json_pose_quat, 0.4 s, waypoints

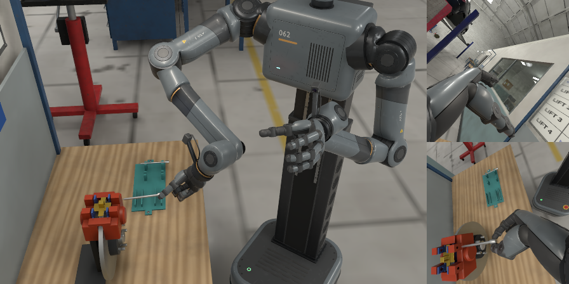R 559 -194 257, 74 -48 -47, -64 -28 -72, 0, tips 17 34 123, 24 57 125, 6 44 66, -13 42 59. L 559 137 586, 81 -58 4, -55 -79 -27, 96, tips 17 13 122, 29 -106 123, 6 -107 125, -18 -107 121. Camera 1218 428 1121, -66 -45 -60, -56 83 0
{"right": {"position": [0.559, -0.194, 0.257], "rotation": [0.095, -0.619, 0.593, -0.506], "gripper": 0.000, "thumb": [0.017, 0.034, 0.123], "index": [0.024, 0.057, 0.125], "middle": [0.006, 0.044, 0.066], "ring": [-0.013, 0.042, 0.059]}, "left": {"position": [0.559, 0.137, 0.586], "rotation": [0.123, 0.627, -0.299, 0.709], "gripper": 0.096, "thumb": [0.017, 0.013, 0.122], "index": [0.029, -0.106, 0.123], "middle": [0.006, -0.107, 0.125], "ring": [-0.018, -0.107, 0.121]}}

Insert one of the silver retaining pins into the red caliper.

{"right": {"position": [0.563, -0.196, 0.256], "rotation": [0.084, -0.598, 0.590, -0.535], "thumb": [0.018, 0.039, 0.122], "index": [0.024, 0.052, 0.122]}}
